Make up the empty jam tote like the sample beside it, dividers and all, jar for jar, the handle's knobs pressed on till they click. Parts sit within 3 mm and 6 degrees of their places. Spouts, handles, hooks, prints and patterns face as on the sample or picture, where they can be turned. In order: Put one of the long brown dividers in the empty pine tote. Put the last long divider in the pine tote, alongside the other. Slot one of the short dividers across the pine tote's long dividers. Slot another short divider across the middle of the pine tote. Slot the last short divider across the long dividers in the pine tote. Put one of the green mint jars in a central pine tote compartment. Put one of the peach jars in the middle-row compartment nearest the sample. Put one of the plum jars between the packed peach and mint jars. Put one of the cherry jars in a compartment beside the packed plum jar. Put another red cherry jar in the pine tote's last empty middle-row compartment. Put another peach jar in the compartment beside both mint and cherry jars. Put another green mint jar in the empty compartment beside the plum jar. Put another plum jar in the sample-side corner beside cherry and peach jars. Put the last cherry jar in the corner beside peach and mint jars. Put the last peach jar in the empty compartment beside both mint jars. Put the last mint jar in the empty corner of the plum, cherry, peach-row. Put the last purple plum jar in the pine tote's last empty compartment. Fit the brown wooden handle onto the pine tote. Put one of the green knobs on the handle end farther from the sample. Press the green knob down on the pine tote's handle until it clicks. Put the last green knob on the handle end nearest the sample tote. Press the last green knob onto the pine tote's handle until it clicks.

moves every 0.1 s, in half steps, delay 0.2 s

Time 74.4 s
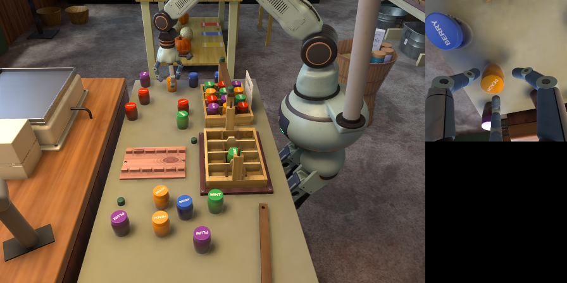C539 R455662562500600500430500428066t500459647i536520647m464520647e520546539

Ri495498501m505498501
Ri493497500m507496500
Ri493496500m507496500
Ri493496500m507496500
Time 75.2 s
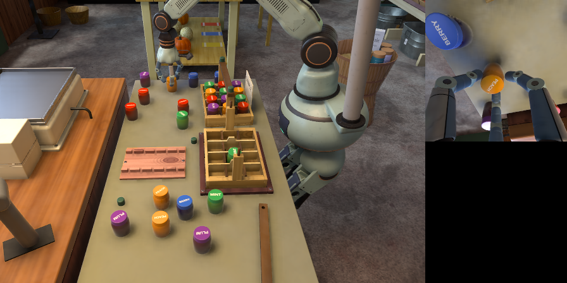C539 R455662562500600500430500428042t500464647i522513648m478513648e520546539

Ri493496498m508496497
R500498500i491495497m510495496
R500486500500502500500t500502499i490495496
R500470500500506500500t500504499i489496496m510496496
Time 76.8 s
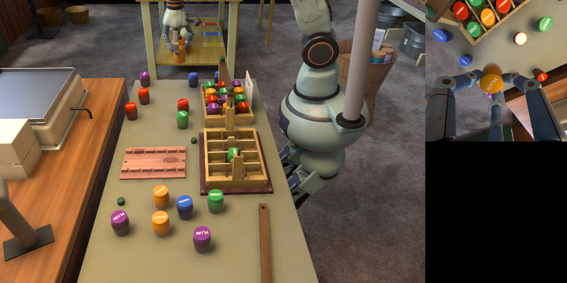C539 R468619542499600501413500450034t500464646i517510648m483510647e547523526

R557500406498516499500
R558500404498516499500
R558500404498516499500
R560500405498514499500
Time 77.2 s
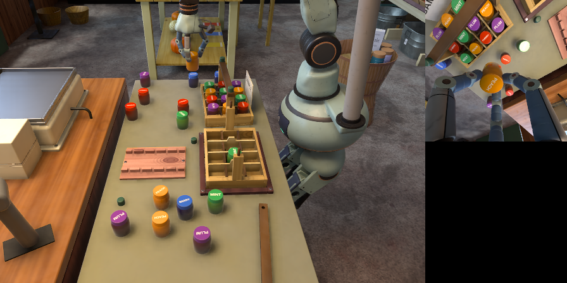C539 R481617521499600501408500461034t500464646i517510648m484510647e560517520

R558500404498514499500
R558502404498516499500
R557504406498516499500
R557506403498516499500
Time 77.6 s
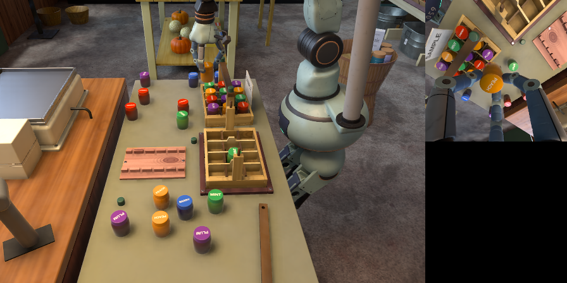C539 R494617500499600502404499472034t500464646i517510648m484510647e569515518

R556512405498514499500
R555524409498514499500
R540552433498512499500
R523580458498508499500
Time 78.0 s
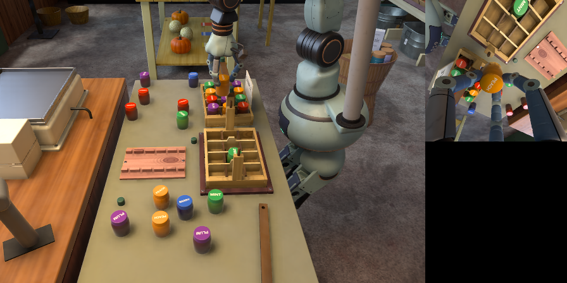C539 R506619480499600502401499484034t500464646i517510648m484510647e572514518

R510590481498504499500
R503586495
R500564500
R500540500
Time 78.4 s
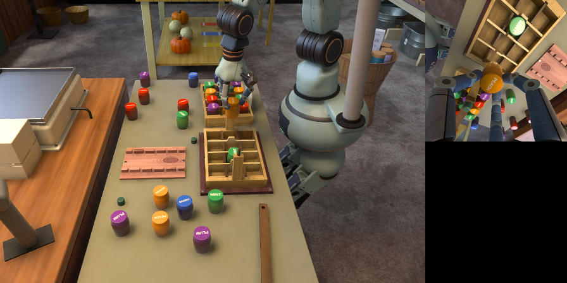C539 R513634470499600502400500491034t500464646i517510648m484510647e565516511

R500518500
hold
hold
hold
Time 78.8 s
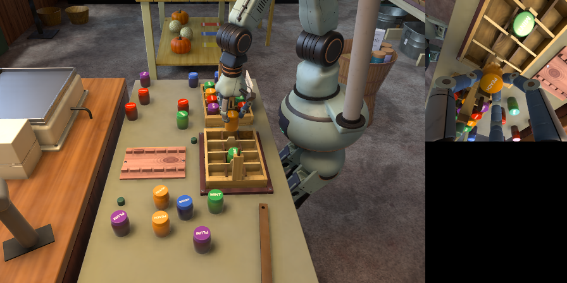C539 R513644470500600502400500491034t500464646i517510648m484510647e559519507

R499504502497502501500
R499510502496504499500
R499512502496504499500
R499514502
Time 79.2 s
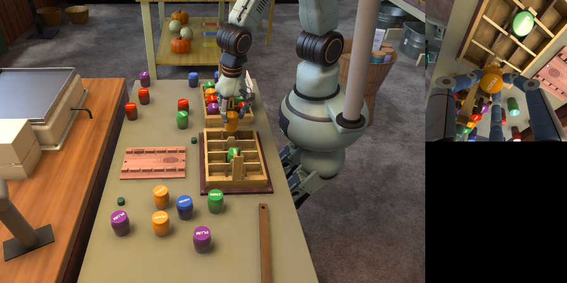C539 R512644470499600500400499492034t500464646i517510648m484510647e559519507

R500516500
R500518500
R498528499
R500540500
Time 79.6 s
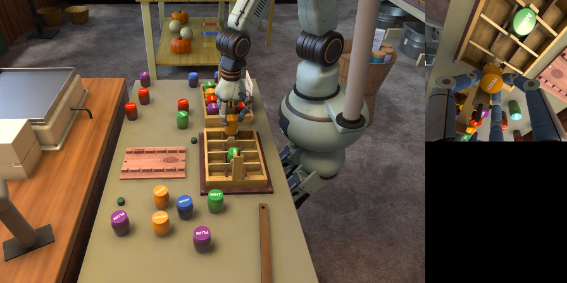C539 R512648470500600499400500493034t500464646i517510648m484510647e557519507

R500540500
R500534500
R500522500
R500510500
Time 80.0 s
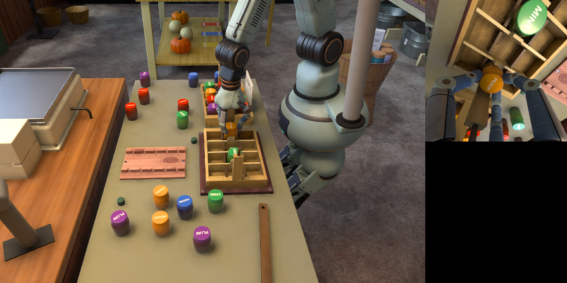C539 R512656470500600499400500493034t500464646i517510648m484510647e552522503

hold
hold
Rt500495500i505503500m495503500
R500500500t500492500i504502499m496502499
Rt500489500i504502499m496503499
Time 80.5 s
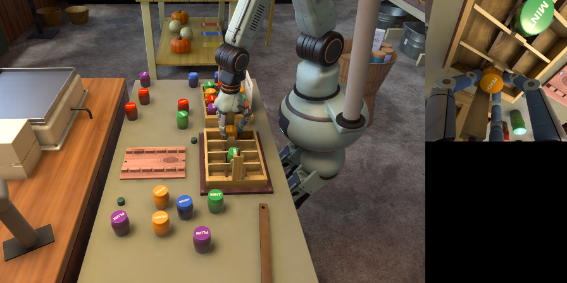C539 R512658470499600499400499493034t500464646i517510648m483510647e550523502

Rt500496500i505503499m495503499
Rt500501500i506503500m494503500
Rt500504500
hold
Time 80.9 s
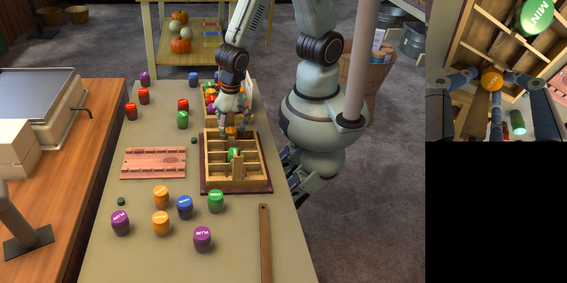C539 R512658470500600499400499493048t500455646i523513646m478514646e550523502

hold
hold
R500486500m499500500
R500468500
R502442501
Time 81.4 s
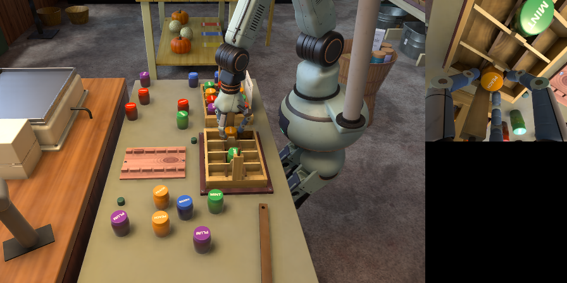C539 R512658470500600499400499493051t500459646i526515647m475515646e550523502

R501422503
R494406508500502500500
R483402518
R464424541501502498500
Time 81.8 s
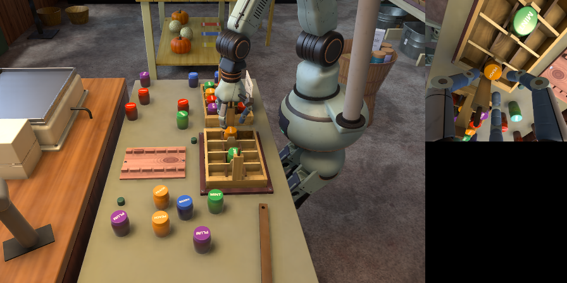C539 R512646470499600499400499493052t500459646i526515647m474515646e558519507

R444450566501504498500
R433478580
R428492584502502501500
R427500586502504501500
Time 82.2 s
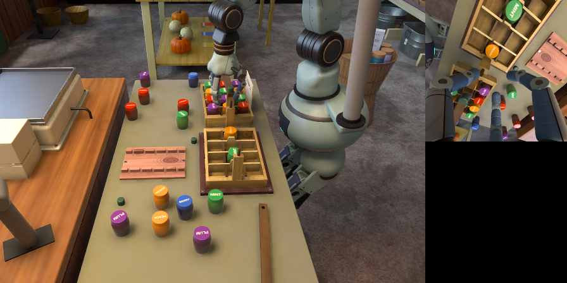C539 R505630479500600499400500495052t500459646i526515647m474515646e566516514

R427502586
R427502586502502501500
R427504586502504501500
R427504586
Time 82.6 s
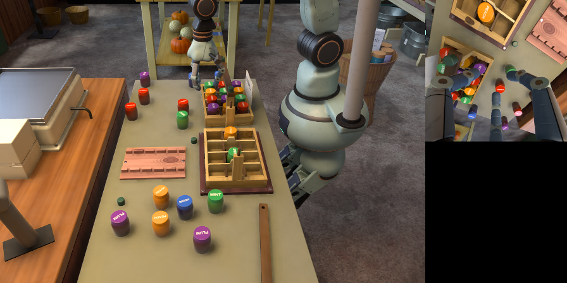C539 R489628497500600498400500497052t500459646i526515647m474515646e559518516

R428502587502502501500
R428502587502504501500
R427502586
R427502586502502501500
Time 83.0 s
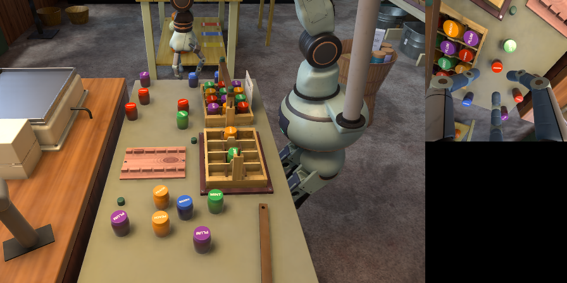C539 R473628516500600498400500499052t500459646i526515647m474515646e548522519

R428502584503504502500
R429502585
R430502583502502501500
R428504584502504501500
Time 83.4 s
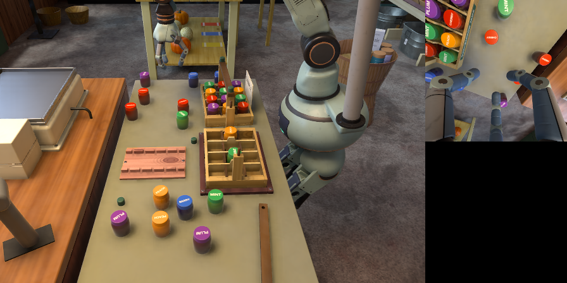C539 R457629535500600499400500502052t500459646i526515647m474515646e536530525

R427510586
R430520583502502501500
R432530582502502501500
R438550572502504501500
